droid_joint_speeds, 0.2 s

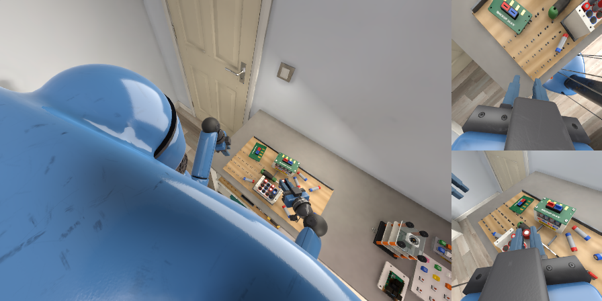R joints -9 -20 117 46 -56 -56, 425 -27 163, 53 68 -51, 79 -61 0, 17. L joints 28 -8 124 20 -111 -72, 378 294 156, 20 -25 -95, -79 -61 0, 30. Torso joints 766. Base. Camera 79 43 874, 36 32 -88, 66 -75 0

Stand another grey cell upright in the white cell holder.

[-0.50, -0.17, -0.29, 0.81, 0.67, -0.71, 1.00, 0.00, 0.00, 0.00, 0.00, 0.00, 0.00, 0.69, 0.000, 0.000, 0.000, 0.00]
